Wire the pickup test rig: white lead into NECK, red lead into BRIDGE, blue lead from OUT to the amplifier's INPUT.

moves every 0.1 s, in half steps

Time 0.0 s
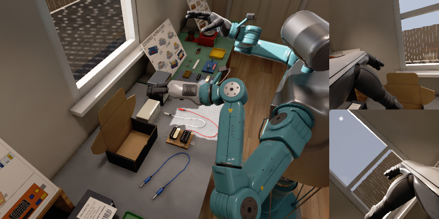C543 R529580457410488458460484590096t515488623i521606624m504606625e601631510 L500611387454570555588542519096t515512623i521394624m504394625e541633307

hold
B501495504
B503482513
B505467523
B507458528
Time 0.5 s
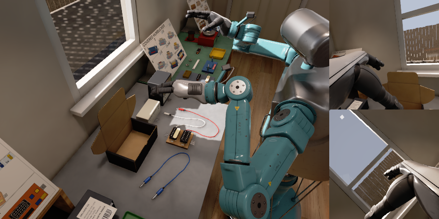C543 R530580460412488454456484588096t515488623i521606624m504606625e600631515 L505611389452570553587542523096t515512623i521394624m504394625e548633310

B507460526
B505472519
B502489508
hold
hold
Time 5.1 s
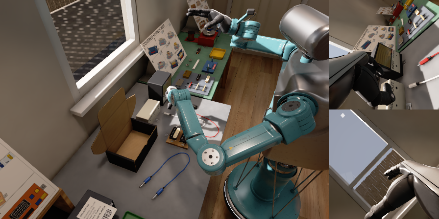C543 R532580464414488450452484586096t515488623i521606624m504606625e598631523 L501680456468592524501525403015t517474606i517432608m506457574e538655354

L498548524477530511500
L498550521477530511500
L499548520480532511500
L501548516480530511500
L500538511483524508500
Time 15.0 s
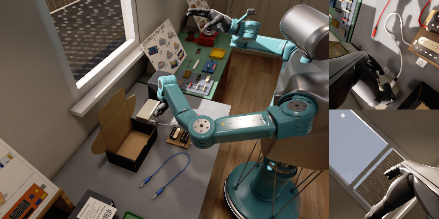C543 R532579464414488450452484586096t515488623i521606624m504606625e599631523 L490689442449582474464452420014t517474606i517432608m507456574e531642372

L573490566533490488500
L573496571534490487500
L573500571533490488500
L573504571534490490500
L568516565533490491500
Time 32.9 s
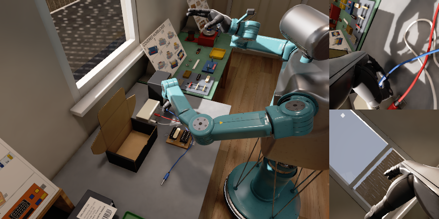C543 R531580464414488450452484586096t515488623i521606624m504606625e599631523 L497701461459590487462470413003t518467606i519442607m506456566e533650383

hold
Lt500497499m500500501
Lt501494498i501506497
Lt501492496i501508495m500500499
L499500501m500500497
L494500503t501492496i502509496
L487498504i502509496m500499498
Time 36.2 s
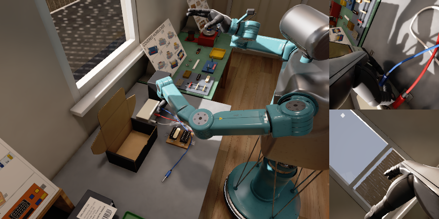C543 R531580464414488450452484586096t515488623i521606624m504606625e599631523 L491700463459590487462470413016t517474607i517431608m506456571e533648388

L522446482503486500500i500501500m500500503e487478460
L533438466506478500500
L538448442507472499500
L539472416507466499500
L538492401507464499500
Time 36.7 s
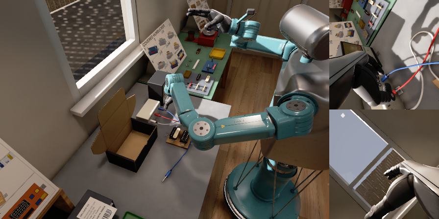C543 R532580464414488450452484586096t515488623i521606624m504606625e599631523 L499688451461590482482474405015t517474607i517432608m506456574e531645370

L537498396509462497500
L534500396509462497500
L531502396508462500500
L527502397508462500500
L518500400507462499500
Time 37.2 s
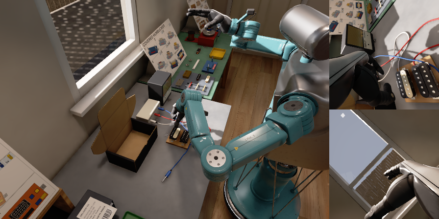C543 R532580464414488450452484586096t515488623i521606624m504606625e599631523 L508687424468592478515482403015t517474607i517432608m506456574e539645341

L508500401506462500500
L498500402507462502500
L490502402507462502500
L478502405506462503500
L471502409507462504500
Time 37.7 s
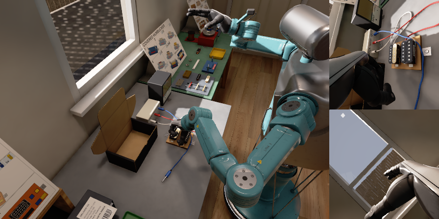C543 R532580464414488450452484586096t515488623i521606624m504606625e599631523 L508688398475593474548489413015t517474607i517432608m506456574e553637320

L466500409507462504500
L467504413506462506500
L471512423506464506500
L480524436506466506500
L490536449504468504500
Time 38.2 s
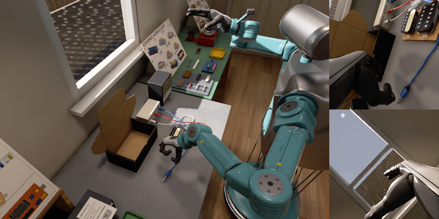C543 R532580464414488450452484586096t515488623i521606624m504606625e599631523 L500690377479594472574497433015t517474607i517432607m506456574e563629311

L498540463503472503500
L499534476501478504500
L500522486501486504500
hold
L501502499
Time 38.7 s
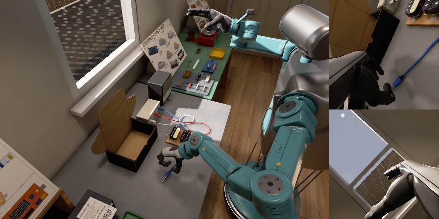C543 R531580464414488450452484586096t515488623i521606624m504606625e598631523 L500697370481594471585500447015t517474607i517432607m506456574e564629311

hold
hold
L500522500499504499500
L500542500499506499500
L500550500500506500500
L499544501t500498500i500503500
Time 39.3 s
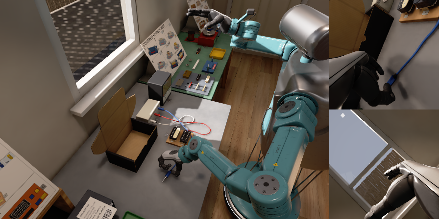C543 R531580464414488450452484586096t515488623i521606624m504606625e598631523 L500704370481594471583499444015t517474607i517432607m506456574e563631312

L501536501500502500500t501495500i501505500
L501526501
L500514500t500497500i500505500
Lt500498500i500504501
Li500504501
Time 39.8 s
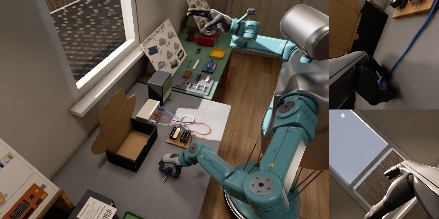C543 R532579464414488450452484586096t515488623i521606624m504606625e599631523 L500709371480594471582500443007t517469606i518438607m506456574e562633312

Lt500498500i500504501
Lt500497500i500504501
Lt500496500i500504501
Lt500500499i500501500
Lt501498498i501502498m500500499
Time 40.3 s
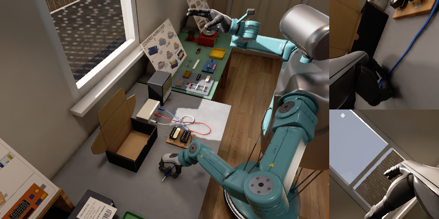C543 R532580464414488450452484586096t515488623i521606624m504606625e598631523 L500709371480594471582500443003t517467607i518441608m506456574e562633312

Lt501496497i501504497m500500497
hold
Li500505499m500500497
Lm500500497
Li501505499m500500497
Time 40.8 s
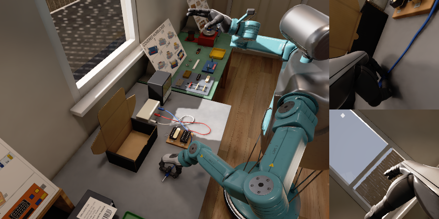C543 R532580464414488450452484586096t515488623i521606624m504606625e598631523 L500709371480594471582500443002t518466605i518441607m507456570e562633312

L503494500499502499500t500496499m500500497
L503470500499506499500
L500440506500510500500t500497499m500500497
L500416508500514500500t500499500i500503499m500500497
L504408513501516499500i500502499
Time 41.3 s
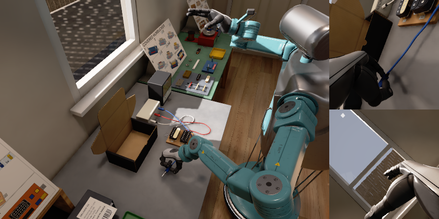C543 R532580464414488450452484586096t515488623i521606624m504606625e598631523 L500698372478594472578500438002t518466606i519442607m507456565e564628310

L508408520501520499500i500503499m500499500
L516422537500524500500m500500501
L527442557500530500500t500498499
L536466576500536500500
L542484585500538500500
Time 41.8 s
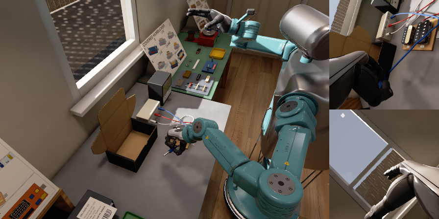C543 R532580464414488450452484586096t515488623i521606624m504606625e598631523 L506681384473594479561500421003t518467606i518442608m507456565e565626310

L544496590501540499500m500500501
L544500593501540499500e457534533
L541500596501538499500
L537500600500538500500
L533502604500536500500
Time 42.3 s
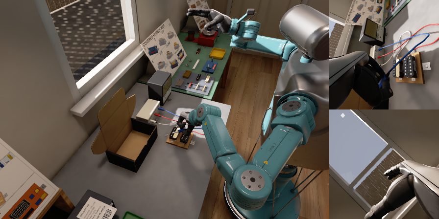C543 R532580464414488450452484586096t515488623i521606624m504606625e598631523 L516680409467594490529500404003t518467606i518442608m507456566e553636320

L525500608501534499500
L518500609501532499500
L513500609500530500500
L507500609500528500500
L501500612500526500500
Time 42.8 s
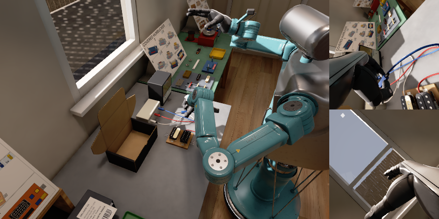C543 R531580464414488450452484586096t515488623i521606624m504606625e598631523 L521680438466594499501499400003t518467606i518442608m507456566e538646344

L496500612500524500500
L494500610503522500500e476504603
L493504609503522500500t500497499i501504498m500500499
L487514606501524501500t500496498m500499498
L482534591500524500500i501505497
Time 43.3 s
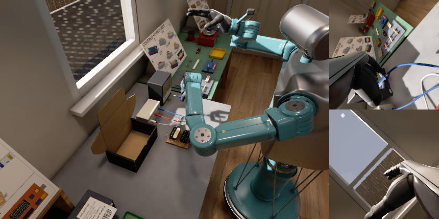C543 R532580464414488450452484586096t515488623i521606624m504606625e598631523 L519682468467594506479499402003t517466606i519442608m507456565e532649372

L477560569501524499500t501495498m500499498
L472576546503522500500
L470578529501520501500i501506497
L470564518501514501500m500500499
L471540513501508501500
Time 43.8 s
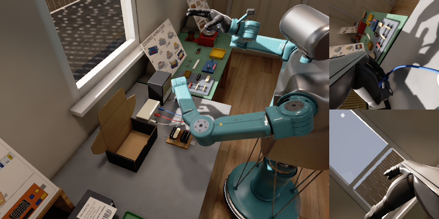C543 R531580464414488450452484586096t515488623i521606624m504606625e598631523 L512698480470594512461499408003t518466606i518442607m507455563e535655385

L477520508
hold
Lt500496499i501505498
Lt500498500i500503499m500500501
Lt500498499m500501502
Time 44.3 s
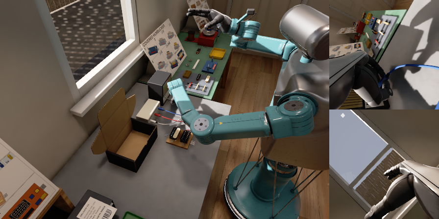C543 R532580464414488450452484586096t515488623i521606624m504606625e598631523 L509701481469594513460500408003t517467607i518442608m507455563e536655387

Lm500501503
hold
L497498503499498499500
L491498505499494496500
L490498507499494496500
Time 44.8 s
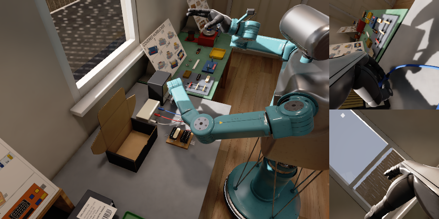C543 R532580464414488450452484586096t515488623i521606624m504606625e599631523 L508701482470595512462500408003t517467607i518442608m507456566e536655388

L490500504
L493500504
L493500504
hold
L497500500
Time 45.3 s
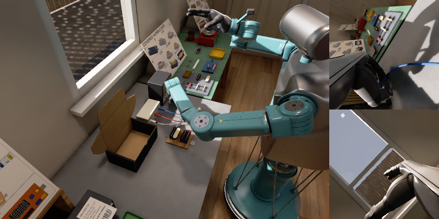C543 R531580464414488450452484586096t515488623i521606624m504606625e598631523 L506701483471595511463500407003t517467607i518442608m507456566e536654391

hold
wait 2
Lt501495498i501505497m500500501
Lt501492496i502508495
L499500501t501491496i502509495m500500499
L494500503m500499498
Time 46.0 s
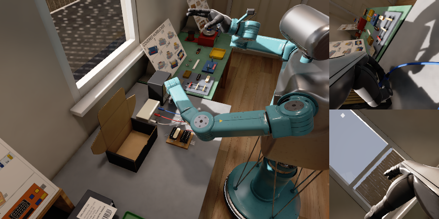C543 R532580464414488450452484586096t515488623i521606624m504606625e598631523 L506701483471595511463500407002t517466606i519443608m507456566e536654391

L489498505m500500497
L486498505m500499498
L484498507t501491496i501510494
L480500505t501489495i502511493
L480500505t501487494i503513492
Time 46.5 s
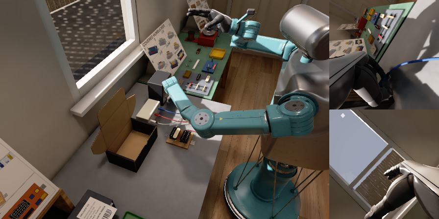C543 R532580464414488450452484586096t515488623i521606624m504606625e599631523 L503701484471595511463500407002t518466606i519443608m507455563e537653394

L480498505t501485493i503515491
L479498507t501484491i502516489
L473498506t501482490i504518488
L472496508
L476498506500498500500
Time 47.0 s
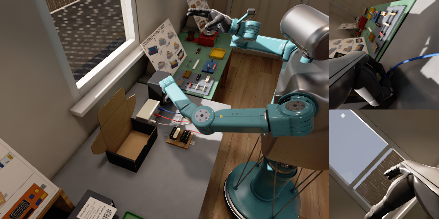C543 R532580464414488450452484586096t515488623i521606624m504606625e599631523 L500701485471595511462500407001t521465605i519443608m507455563e537652397

hold
L486496502
hold
hold
L494498500
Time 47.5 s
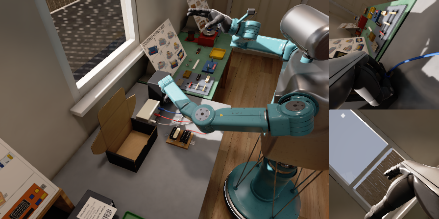C543 R532579464414488450452484586096t515488623i521606624m504606625e598631523 L500701485472595511462500407001t521465605i519443608m507455563e538652399

L501498499t500486493i503514492
Lt500495498i501505498
L499500501t500501500i501500500
Lt500502500i500499500
Lt500502499i500498499
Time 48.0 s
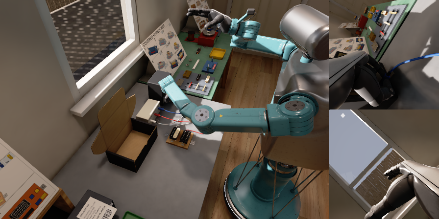C543 R532580464414488450452484586096t515488623i521606624m504606625e598631523 L500701485471595511463500407004t521467606i519441609m507455563e537652397

Lt500502500i499498499
Lt499505500i499493499m500500502
Lt498508500i499491500m500499504
Lt497506501i499493500m500501507
Lt498502501i500497500m499502511
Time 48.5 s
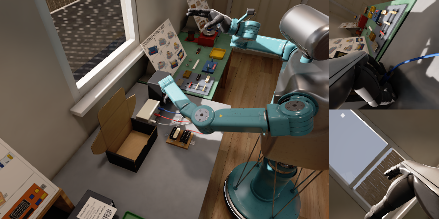C543 R532580464414488450452484586096t515488623i521606624m504606625e598631523 L500701485471595511463500407016t518475606i517432608m507455569e537652398

L506488497
L514466495m500500508
L526446489t499506500i499494500m500500502e482478467
L539432483t498509500i499491500m500500499
L556430475m500500497
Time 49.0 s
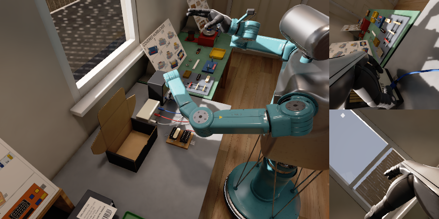C543 R531580464414488450452484586096t515488623i521606624m504606625e598631523 L506689483471595511463500407025t516481607i517425608m506457576e534649391

L574434468i499496500
L586440463
L590444461
L589446463
L586446465
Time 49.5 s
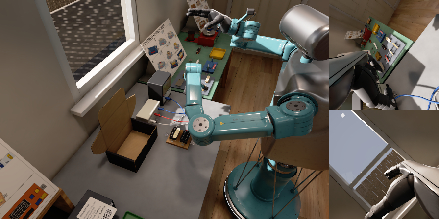C543 R532580464414488450452484586096t515488623i521606624m504606625e598631523 L529673473471595511463500407029t516483607i516423608m506457574e531645378

L573454469
L554466476e496480487
L533480485
L514492495
hold
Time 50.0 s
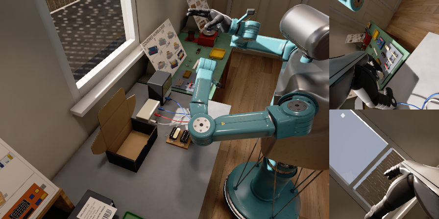C543 R532580464414488450452484586096t515488623i521606624m504606625e599631523 L539667469471595511463500407029t516483607i516423608m506457574e531642375

hold
hold
hold
hold
L500500500
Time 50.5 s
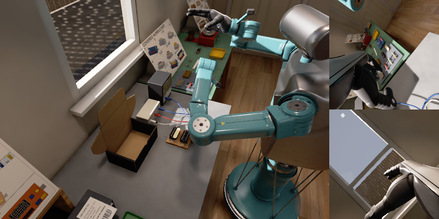C543 R531580464414488450452484586096t515488623i521606624m504606625e599631523 L539667469471595511463500407029t516483607i516423608m506457574e531642375

hold
hold
hold
hold
hold
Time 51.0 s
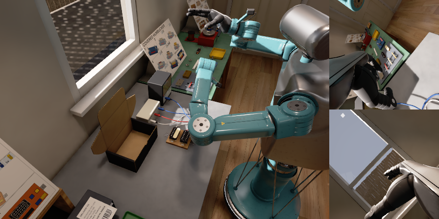C543 R532580464414488450452484586096t515488623i521606624m504606625e599631523 L539667469471595511463500407029t516483607i516423608m506457574e531642375

done
